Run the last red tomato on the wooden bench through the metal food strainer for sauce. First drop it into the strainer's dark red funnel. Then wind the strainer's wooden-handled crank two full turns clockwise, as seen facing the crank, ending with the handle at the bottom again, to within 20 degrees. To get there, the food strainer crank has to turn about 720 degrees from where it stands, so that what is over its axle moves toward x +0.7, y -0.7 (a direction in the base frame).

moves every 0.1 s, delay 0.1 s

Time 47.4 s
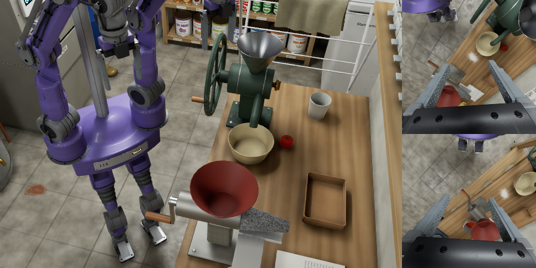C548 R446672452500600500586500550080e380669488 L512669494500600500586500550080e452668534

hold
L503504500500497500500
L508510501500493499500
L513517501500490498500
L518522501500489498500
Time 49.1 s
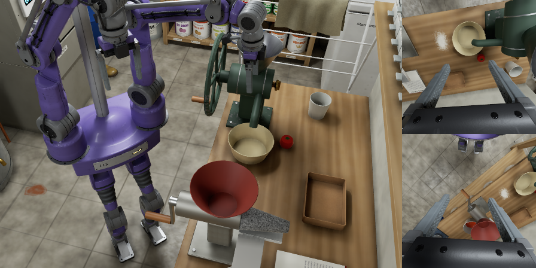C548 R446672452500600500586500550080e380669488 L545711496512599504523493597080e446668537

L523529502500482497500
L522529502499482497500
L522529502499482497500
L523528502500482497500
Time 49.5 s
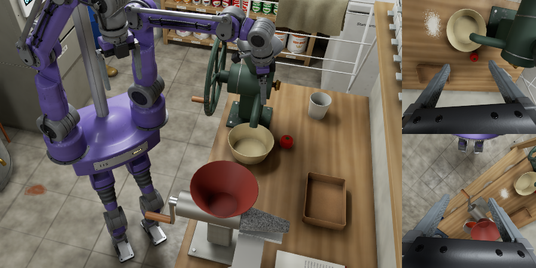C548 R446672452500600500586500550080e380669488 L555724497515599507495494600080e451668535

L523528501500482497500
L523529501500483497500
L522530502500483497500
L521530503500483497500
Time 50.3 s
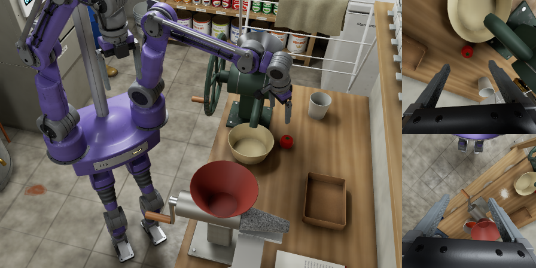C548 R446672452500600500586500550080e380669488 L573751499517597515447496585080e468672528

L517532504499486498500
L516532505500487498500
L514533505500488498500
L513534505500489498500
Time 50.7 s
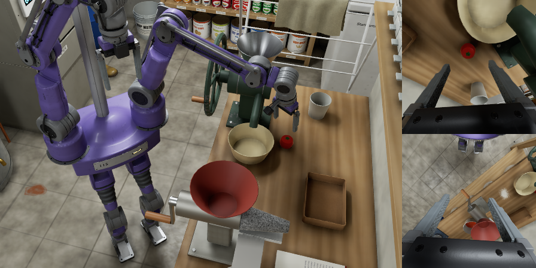C548 R446672452500600500586500550080e380669488 L580765501517597518431499572080e477675525

L511532505500492499500
L508528505500496499500
L505522504500498499500
L504516503
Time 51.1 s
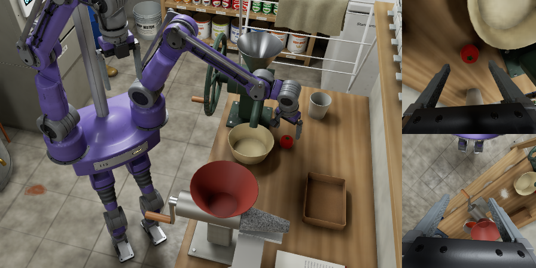C548 R447672452500600500586500550080e380669488 L584777503517597520425500566080e484679523

L502510502
hold
hold
L500501501
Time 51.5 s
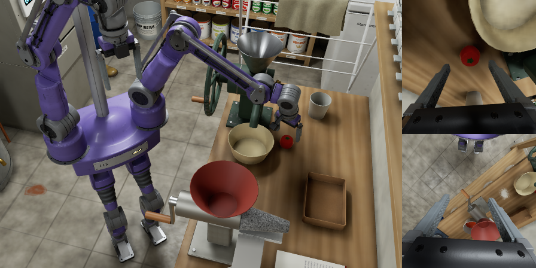C548 R446672452500600500586500550080e380669488 L585780504517596520425500566080e485680523

L501508502
L502517504
L504525505
L504529506500500500496
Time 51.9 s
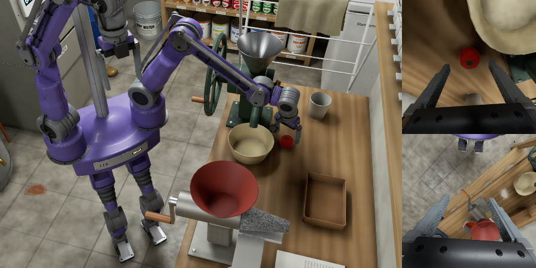C548 R446672452500600500586500550080e380669488 L586787505518596520425500566080e488682522

L503526506
L503520505500500500492
L502514503
L501508502
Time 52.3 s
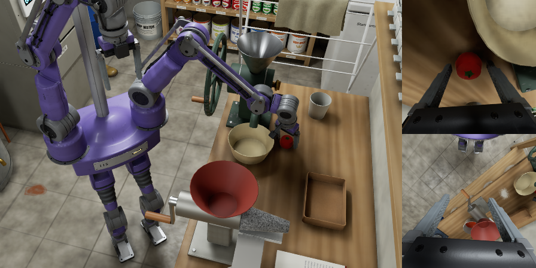C548 R446672452500600500586500550080e380669488 L587796507518596520425500566072e493685521

hold
hold
L500500500500500500476
hold
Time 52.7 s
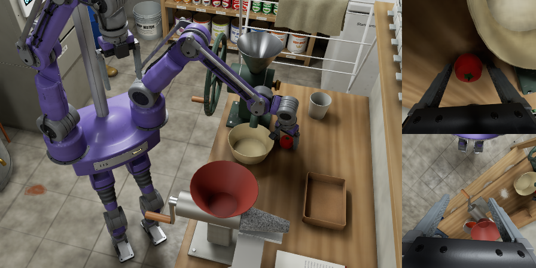C548 R446672452500600500586500550080e380669488 L587797508518596520425500566058e494685521

hold
hold
L500500500500500500493
hold
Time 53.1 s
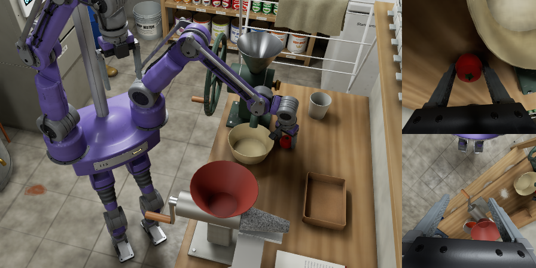C548 R446672452500600500586500550080e380669488 L587797508518596520425500566051e494685521

hold
L500491500500500500506
L500480500
L499469500500501500500
L498461498500502500500
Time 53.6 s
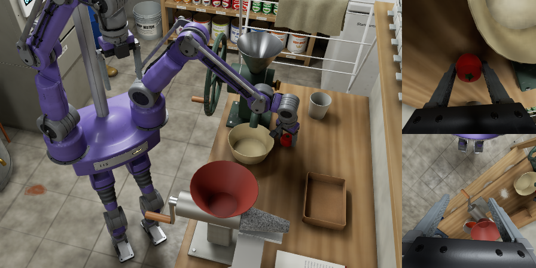C548 R447672452500600500586500550080e380669488 L587791508517597520425500566051e490683522

L496455493500505500500
L493451487500509500500
L487452479500512500500
L482457472500513500500
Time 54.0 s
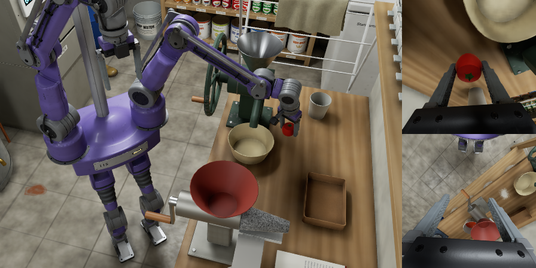C548 R447672452500600500586500550080e380669488 L585771504519597518432500573051e479676525

L478463466500513500500
L476468463500514500500
L475471461500515500500
L475471460499516500500
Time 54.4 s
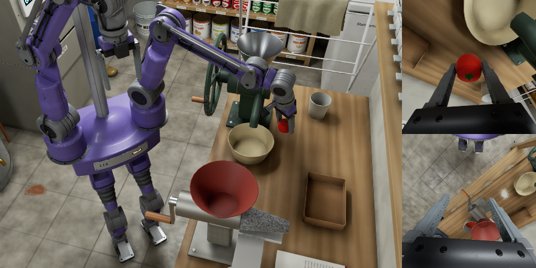C548 R446672452500600500586500550080e380669488 L575755489522597514449500586051e469672525

L474471460499517500500
R500502499 L474471461500517500500
R500510496498497498500 L474471461500517500500
R499521492497494495500 L475471460500517500500
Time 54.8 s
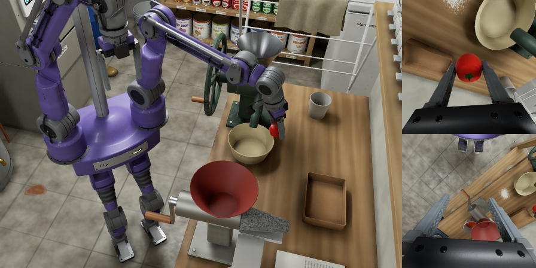C548 R447673452500600500586500551080e377668489 L563742471525596508472500596051e462671526

R497532488496492494500 L474470460500517500500
R496540485495491493500 L473470460499518500500
R497544483494490492500 L474471460499518500500
R497547482494490492500 L474472461500518500500
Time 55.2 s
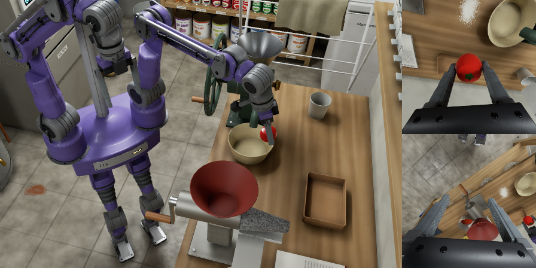C548 R445690445512599493577495563080e360668499 L550728452526596500502500600051e460671525

R497548482493490492500 L474473460500517500500
R497547482493489491500 L473474459500517500500
R497547482493488491500 L471476459500517500500
R497547482493488491500 L470478459499516501500
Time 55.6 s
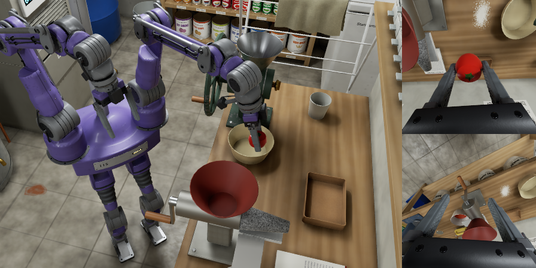C548 R444709438525596487567493574080e349671510 L540717436526597494525499597051e461672520

R498547482493489491500 L469482458499515501500
R498547482493489491500 L468488457500515500500
R498547483493488492500 L467498457500514500500
R499547483493488492500 L468510458499513500500
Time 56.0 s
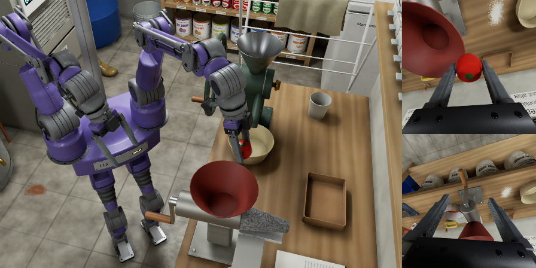C548 R443730431540590483552493585080e348673519 L526711418523597489546499589051e462675510

R501548483494489492500 L475526465499512500500
R503548484494490492500 L483539472500511500500
R508547485494491493500 L492543481500508501500
R511546486495491494500 L498540489500504501500
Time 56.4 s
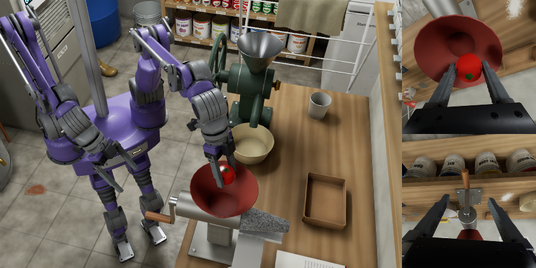C548 R444751423554582482536496593080e357671516 L516724404521597484561500579051e461677507

R513541488496492495500 L500533493
R514534490496494495500 L499525495
R514525494 L499515497500500500500
R511517497 L500508499500500500515
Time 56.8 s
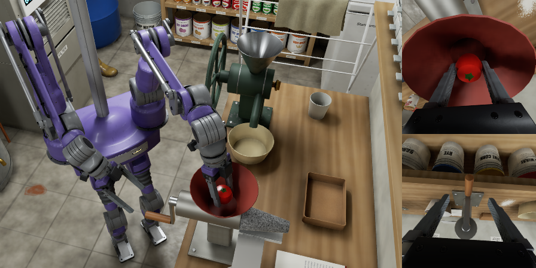C548 R450768418562576483526500596080e366668501 L516737401520597484562500578051e462677506

R506509499
hold
hold
R499499500500499500500
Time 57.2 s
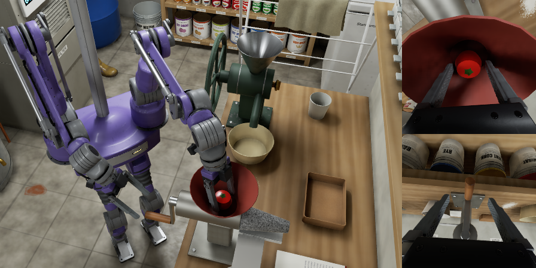C548 R452771418562577483526500596080e368668498 L516738400520597484562500578066e462677506

hold
hold
hold
R508510498 L499490501500502500500
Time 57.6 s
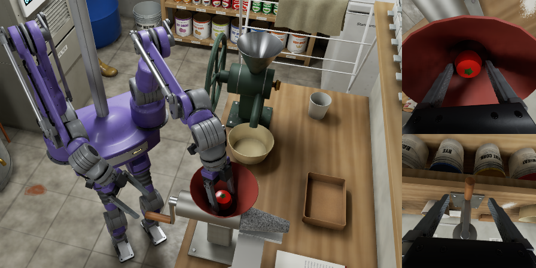C548 R452771418562577484525500597080e368668498 L516738400520597484562500578066e462677506

R517521495500500500485 L497478502500504500500
R526529493 L497467502500506500500
R530534493500500500474 L497460504500506500506
R527532493 L499458513500506500500
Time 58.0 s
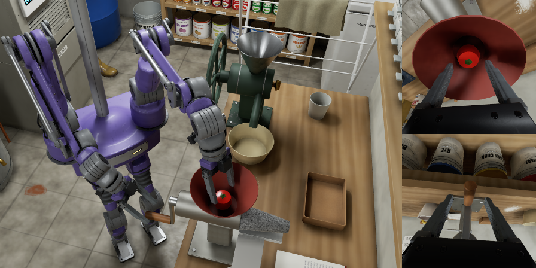C548 R462783415563576483526500597052e379669482 L514724402519597483568500573070e461677507

R520525495500500501492 L503460524500507500509
R513516497 L508470535500508500500
R508509499500500500479 L512481542499507500500
R503504500 L514487544499506500500
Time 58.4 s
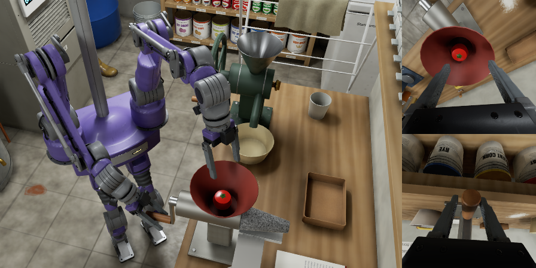C548 R469791413562577483526500597030e388673473 L518711415517597480576500565079e459673516

L514490543500506500500
R500500500500500500495 L512493536501506500500
L509495526501505500500
R500500500500500500494 L504497514
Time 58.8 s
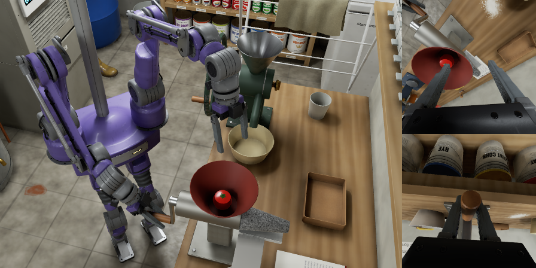C548 R469791413562576483526500597026e388673473 L523708431515597479581501558079e456670526

hold
L500500500
hold
R501500503
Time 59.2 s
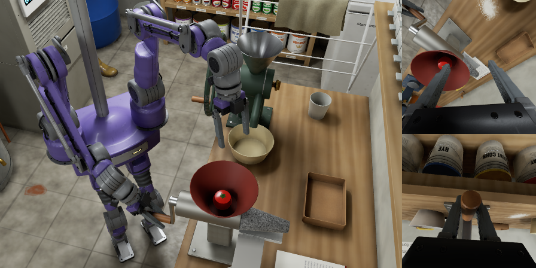C548 R469791413562576483526500597026e388673473 L523707432515597479581500558079e455670527

R505498518
R510495536
R513485549
R514475553
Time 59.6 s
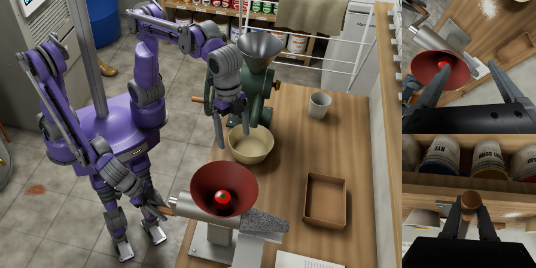C548 R472789426562577484526500597026e385671480 L523708432515597479581500558079e455670527

R512462547
R510452539
R507444527500500500507
R504439517500500499505
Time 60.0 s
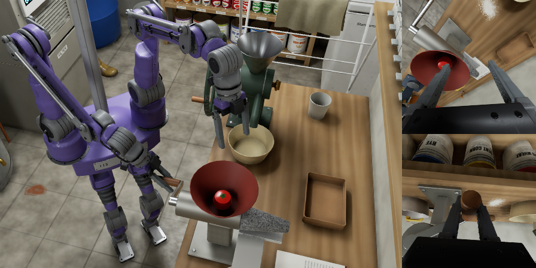C548 R476769441562577484526500597026e366668496 L523708432515597479581500558079e455670527

R501437503
R498437490499500499507
R494442477
R491448466498500500504
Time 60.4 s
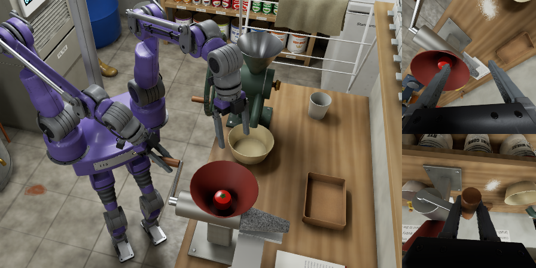C548 R476744438562577485525499597026e354669504 L523707432515597479581500558079e455670527

R488458454
R486469445
R485485437498500499507
R484498434499501499504
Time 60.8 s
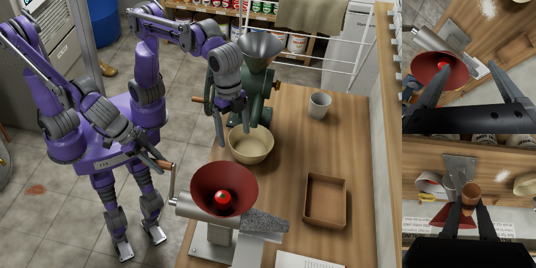C548 R470729418562577485525499597026e362668503 L523707433515597479581500558079e455669527

R484513436
R485524440498500501500
R487536448498500501507
R489545455499501501505
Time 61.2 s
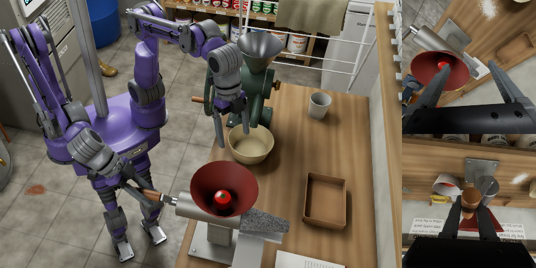C548 R464738394562576484525499597026e373668491 L523707432515597479581500558079e455670527

R492554466499501500507
R494560476499500500504
R497563490
R500563502499500501507
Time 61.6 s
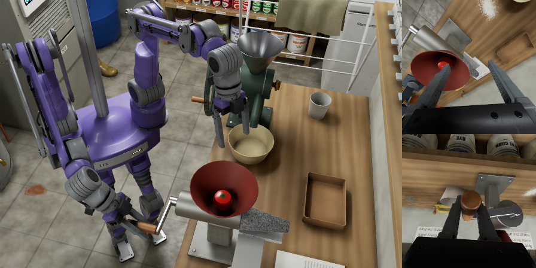C548 R461762384563576484526499597026e380671476 L523707432515597479581500558079e455669527

R504560516
R507556527500500501504
R510548539
R512538548501500501507
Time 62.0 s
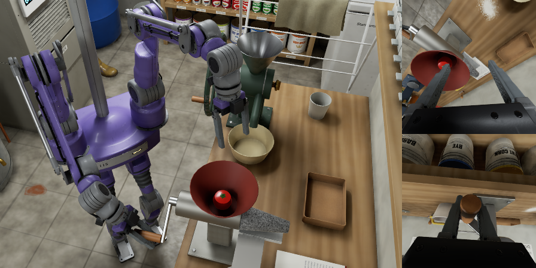C548 R464786395563576483526500597026e386674469 L523708432515597479581500558079e455670527

R515525556500500501505
R516511561500500501507
R516497563500500501505
R515485561
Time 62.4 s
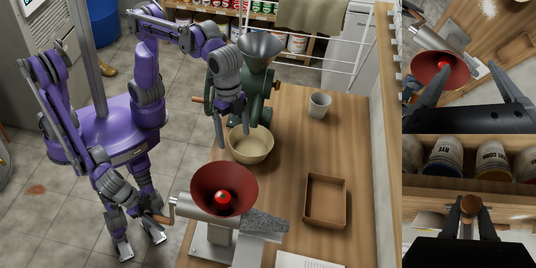C548 R471792418562576484526499597026e388673474 L523708432515597479581500558079e455670527

R513472555
R512461548
R510451539499500500507
R507445530
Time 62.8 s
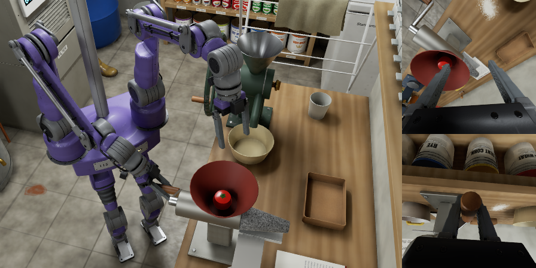C548 R476777438561577484526500597026e372668491 L523708432515597479581500558079e455670527

R504439518499500499505
R501437506500500499507
R498438492500500499504
R495441481
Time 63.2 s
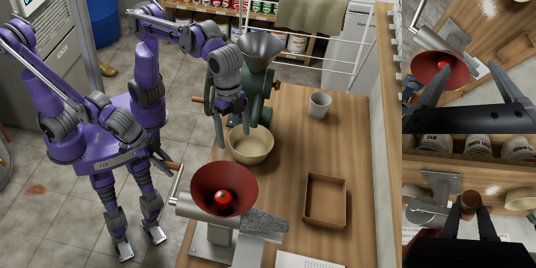C548 R476751441562577484526500597026e355669502 L523708432515597479581500558079e455670527

R492447468499500499507
R489454458499500499504
R486466448
R485479441499501500500
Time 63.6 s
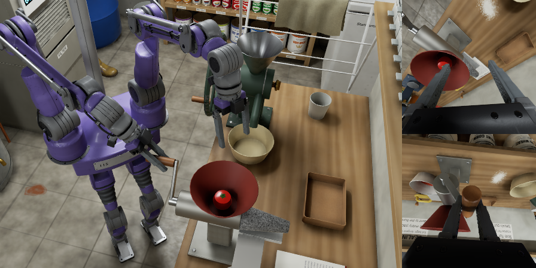C548 R472732425562577485525499597026e358669505 L523707433515597479581500558079e455669527

R484495436
R484509435
R485524438
R486534445498500501505
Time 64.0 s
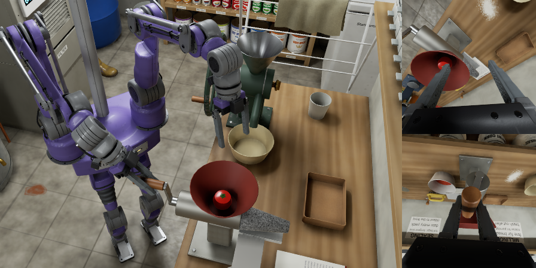C548 R465733400563576485525499597026e370668495 L523707432515597479581500558079e455669527

R489544454
R491552463
R494558475499500500507
R496562486499500500505
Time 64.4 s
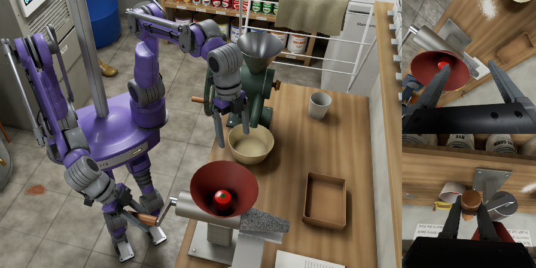C548 R462754385563576484525500597026e378670480 L523707432515597479581500558079e455670527

R500563500
R503562512500500501507
R506557526500500501504
R509549535
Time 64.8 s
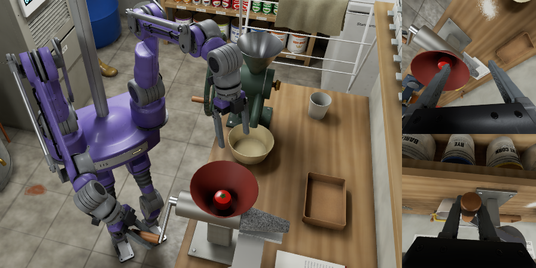C548 R463780390563576483526500597026e385673470 L523707432515597479581500558079e455669527

R512538546500500501507
R514526553500500501504
R514511554500500501507
R512501548
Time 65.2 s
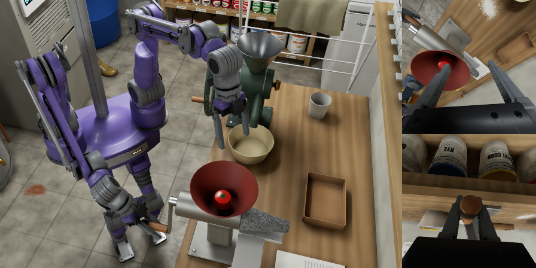C548 R468792409562576483526500597026e389674471 L523708432515597479581500558079e455670527

R507497531500500500500
R502496513500500500504
hold
hold
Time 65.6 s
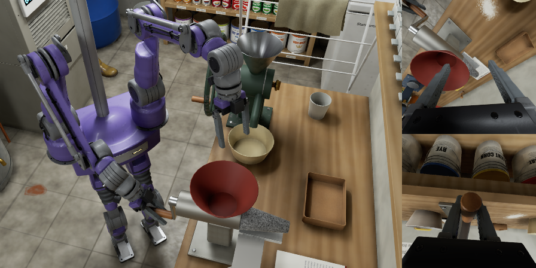C548 R470792417562577483526500597026e388673474 L523708432515597479581500558079e455670527

hold
hold
R499499500500500500530
hold
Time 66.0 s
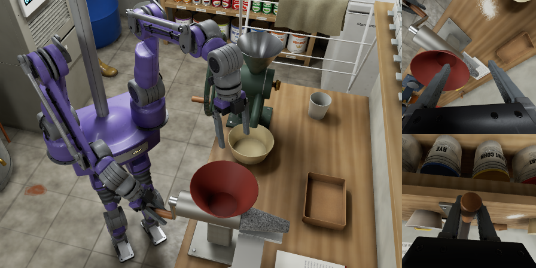C548 R470792417562577483526501597026e388673474 L523707432515597479581500558079e455670527

hold
hold
hold
hold
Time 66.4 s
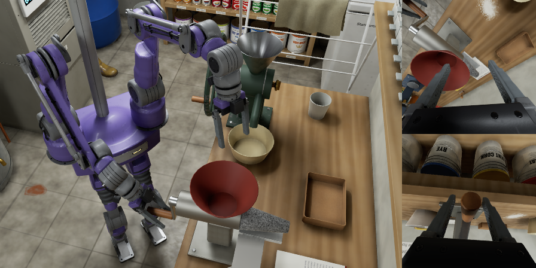C548 R470792417562577483526500597056e388673474 L523707432515597479581500558079e455669527

R497497501501500500508
R492490502
R485482504500500500508
R478473506
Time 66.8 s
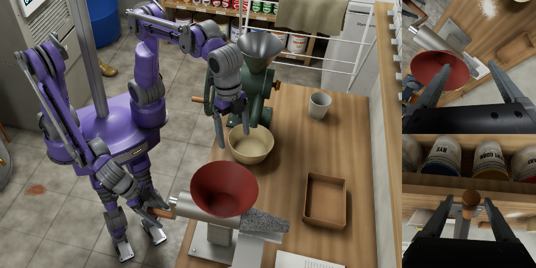C548 R467787418562577484526500597072e383671479 L523708432515597479581500558079e455670527

R473466507500500500508
R469462508
R468461509
R468461508
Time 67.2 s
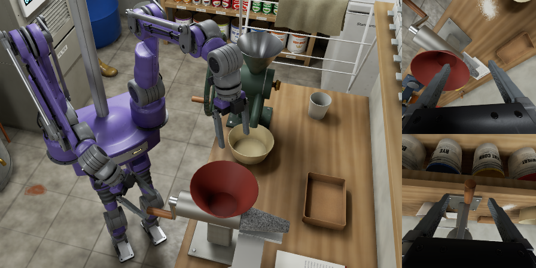C548 R454771422562577484526500597080e367668500 L523708432515597479581500558079e455670527

R472465507
R479473506
R487483503
R495493501
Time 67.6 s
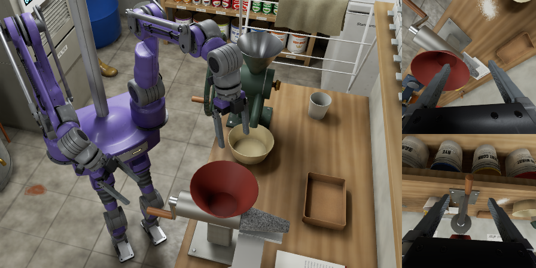C548 R444759424562577484526500597080e358670516 L523707432515597479581500558079e455670527

hold
hold
R500500500
hold
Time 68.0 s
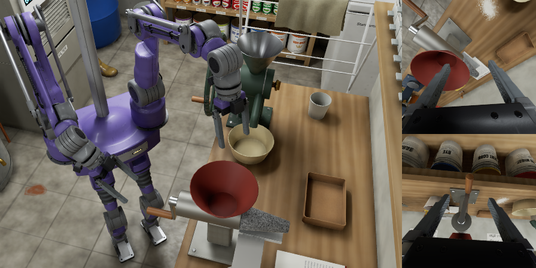C548 R444759424562577484526500597080e358671516 L523707432515597479581500558079e455670527

hold
hold
hold
hold
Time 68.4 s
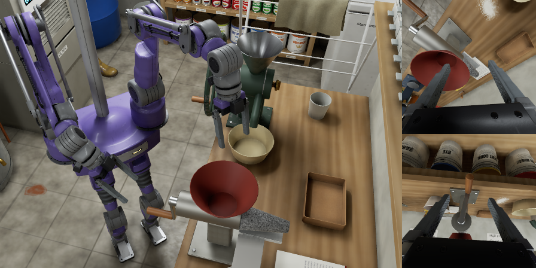C548 R444759424562577484526500597080e358671516 L523707432515597479581500558079e455670527

done
